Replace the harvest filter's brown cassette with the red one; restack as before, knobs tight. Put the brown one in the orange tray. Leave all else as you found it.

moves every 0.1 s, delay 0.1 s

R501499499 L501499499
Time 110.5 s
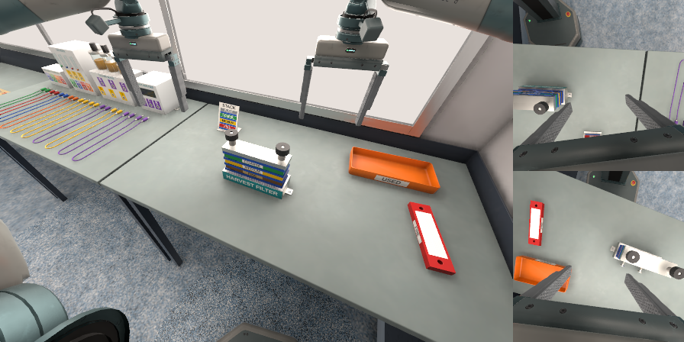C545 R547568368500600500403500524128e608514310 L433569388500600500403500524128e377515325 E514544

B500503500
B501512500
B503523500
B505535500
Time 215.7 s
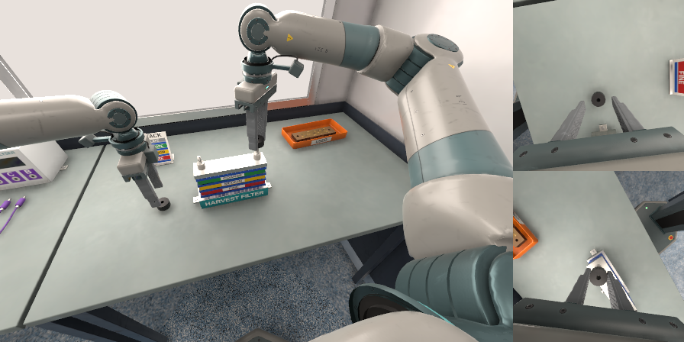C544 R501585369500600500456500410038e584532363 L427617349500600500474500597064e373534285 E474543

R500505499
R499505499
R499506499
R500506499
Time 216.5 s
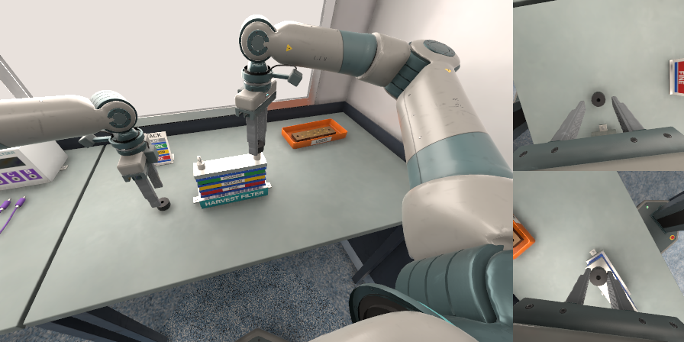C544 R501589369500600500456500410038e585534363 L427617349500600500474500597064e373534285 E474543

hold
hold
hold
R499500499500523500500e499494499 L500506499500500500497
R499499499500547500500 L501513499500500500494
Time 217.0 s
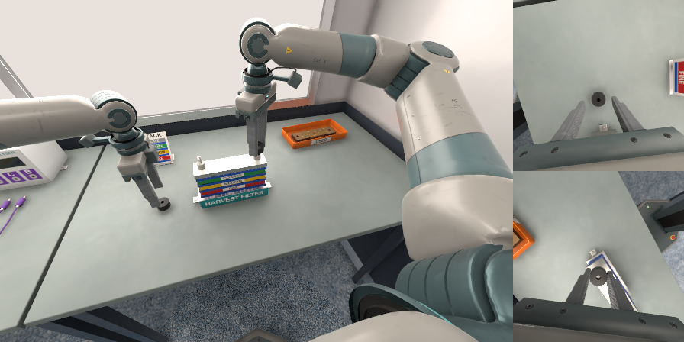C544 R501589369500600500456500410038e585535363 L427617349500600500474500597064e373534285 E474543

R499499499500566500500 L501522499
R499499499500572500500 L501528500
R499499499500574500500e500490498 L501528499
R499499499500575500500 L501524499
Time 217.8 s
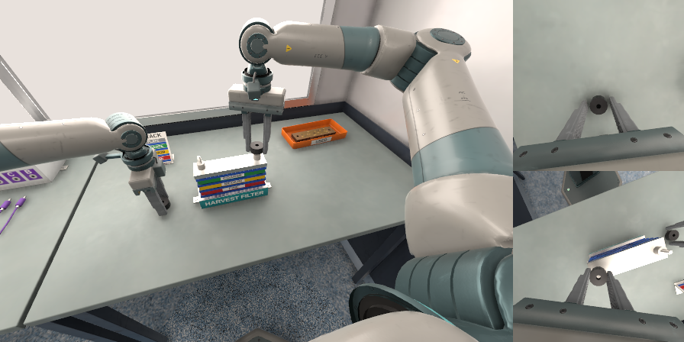C544 R501590369500600500409500542038e585528362 L428629350500600500474500597038e373542288 E474543

R499500499500576500500e499489497
R499500499500576500500
R500500499500575500500
R500500499500575500500
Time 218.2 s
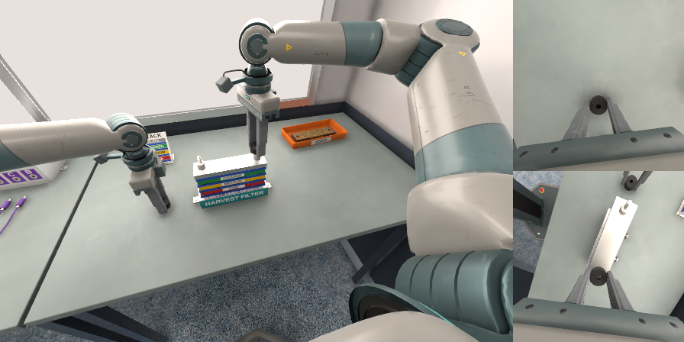C544 R501589370500600500471500596038e585524361 L427629350500600500474500597038e373542288 E474543

R500500499500575500500e498489497
R500500499500575500500
R500500499500575500500
R499500499500575500500e496488497
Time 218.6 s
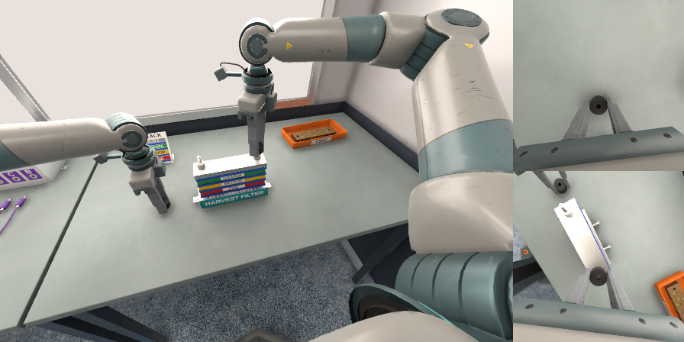C544 R501589370500600500543500590038e586522360 L428629350500600500474500597038e373542288 E474543

R499500499500576500500
R499500499500576500500e496486496
R499500499500576500500
R499500499500575500500
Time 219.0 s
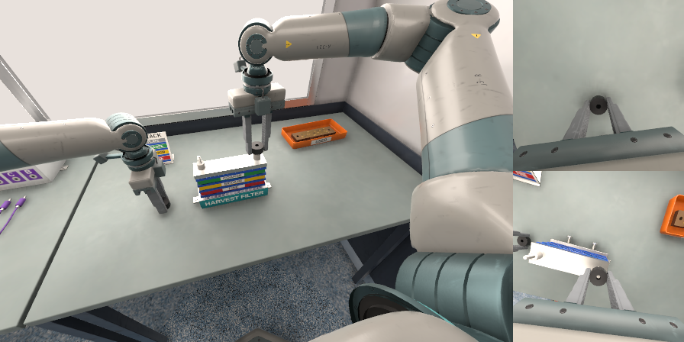C544 R501590370500600500596500527038e585518358 L427629350499600500474500597038e373542288 E474543

R499500499500575500500e496486496
R499500499500576500500
R499500499500575500500
R499500499500558500500e495488496
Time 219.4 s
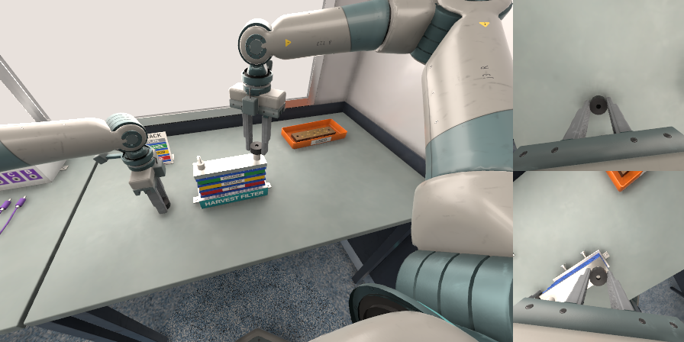C544 R501590370500600500578500438038e584512356 L427629350499600500474500597038e373542288 E474543

R499500499500534500515
R499500499500496500500
R499500499500462500500
R500499499500439500500
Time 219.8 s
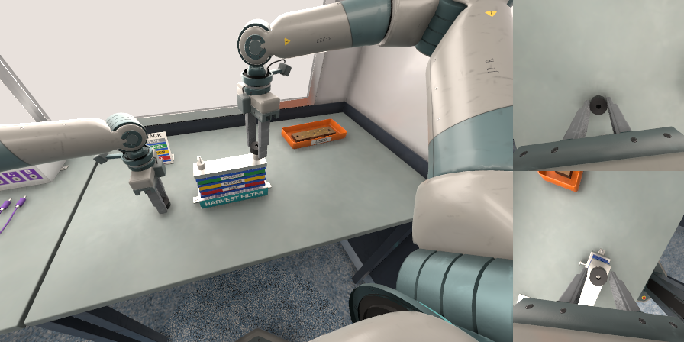C544 R501590370500600500551500414053e584510356 L428629350500600500474500597038e373542288 E474543

R500499499500429500500e501515506
R500499499500426500500
R499499499500425500500
R499499499500424500500e500514506
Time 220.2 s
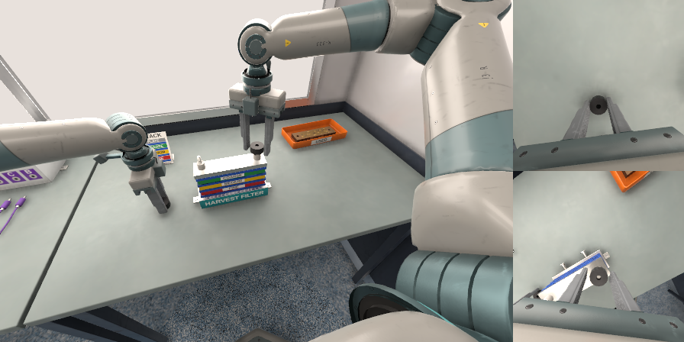C544 R501590370500600500595500469053e585514357 L428629350500600500474500597038e373542287 E474543

R500499499500424500500
R500499499500424500500
R500499498500424500500e500513505
R500499499500425500500
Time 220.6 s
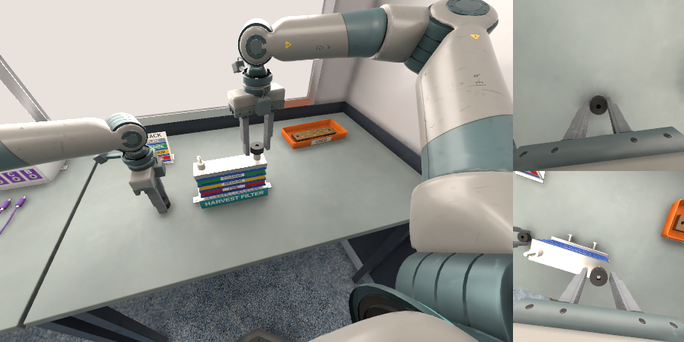C544 R501590370500600500586500552053e585519359 L428629350500600500474500597038e373542288 E474543

R499499498500425500500
R500499499500425500500e499512504
R499499499500424500500
R500499499500424500500
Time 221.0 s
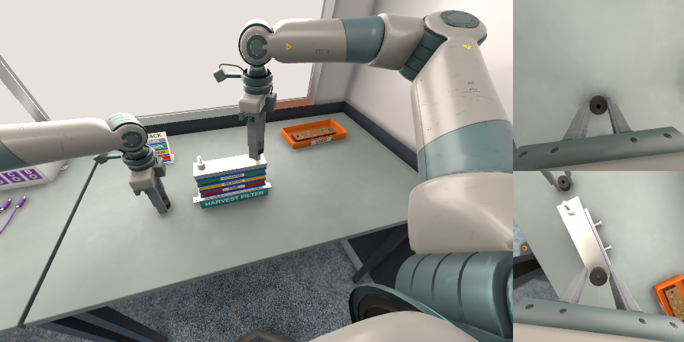C544 R501590369500600500508500600053e585524360 L428629350500600500474500597038e373542287 E474543

R500499499500424500500e498512504
R500499499500424500500
R500499499500424500500
R500499498500424500500e497511504
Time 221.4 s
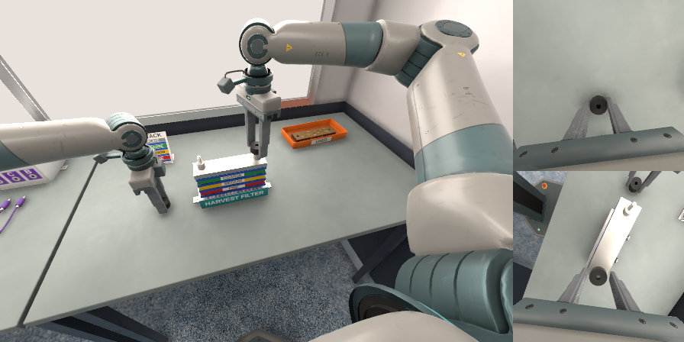C544 R501590370500600500430500571053e585528361 L428629350500600500474500597038e373542287 E474543

R499499499500425500500
R500499499500425499500
R499499499500425500500e497508503
R500499499500424500500
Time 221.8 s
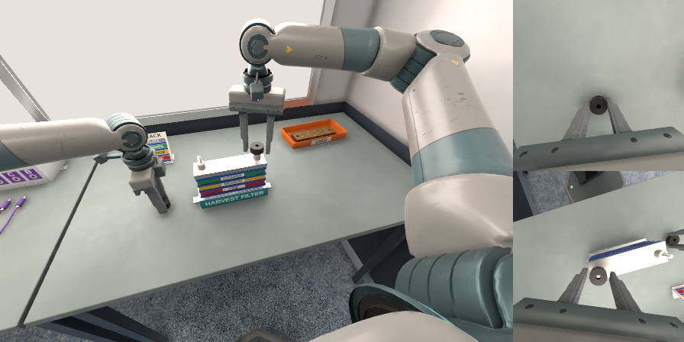C544 R501590370500600500400500505053e585530362 L428629350500600500474500597038e373542287 E474543

R500499499500424500500
R500499499500425500500
R499499499500441500500e495508503
R499499499501464500500
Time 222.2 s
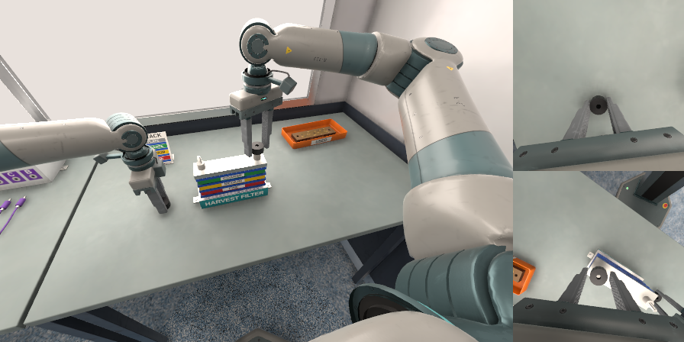C544 R501590370500600500430500428053e585534363 L428629350500600500474500597038e373542287 E474543

hold
hold
hold
hold
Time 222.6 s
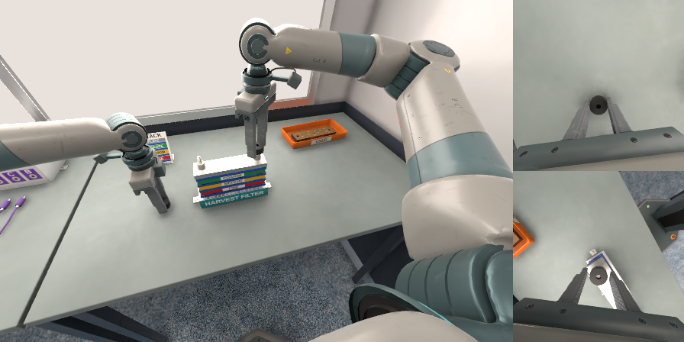C544 R501590370500600500456500410053e585534363 L428629350500600500474500597038e373542287 E474543

R500499499500524500476 L500490499
R500499498500547500500e499494499 L500479499500499500500e501487498
R500499498500566500500 L500466499500489500500e501480497
R500499498500572500500 L500458498500477500500e502474496
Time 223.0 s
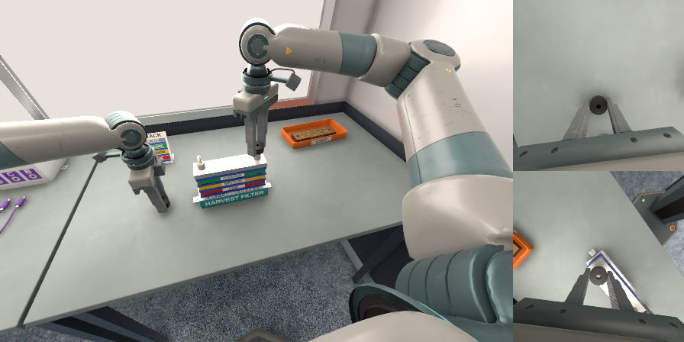C544 R501590369500600500439500421039e585534363 L428627350500600500474500597038e373540287 E474543

R500499498500574500500 L500458498500461500500e502473495
R500499498500575500500 L500462498500448500500e504473496
R500499498500575500500 L499466498500440500500e504475496
R499499498499575500500 L499468499500436500500e505475496
